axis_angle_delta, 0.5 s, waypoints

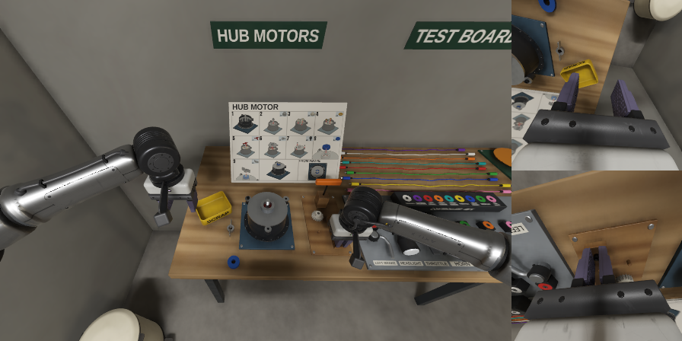R 512 -254 33, 0 0 -100, 1 100 0, 11. L 537 190 184, 0 0 -100, 1 100 0, 54. Base. Head 0 46. Camera 241 0 610, 70 0 -72, 0 -100 0

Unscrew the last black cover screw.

right position: 0.2 0.5 2.2; gripper: 1.6
left position: 0.0 0.0 0.0; rotation: 0.62 0.66 0.42 0.1
base: 0.0 0.0 0.0
